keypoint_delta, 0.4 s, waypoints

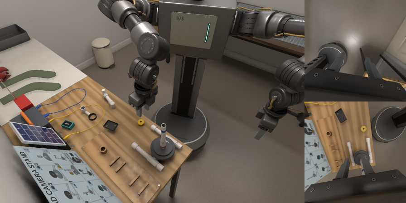R -51 559 469, -8 99 6, 65 1 76, 36. L 434 643 419, 0 100 0, -59 0 -81, 60. Base. Camera 1587, -2 73 68, 100 2 0

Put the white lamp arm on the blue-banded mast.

R390565559477494521474494523 L500500500 B500500500
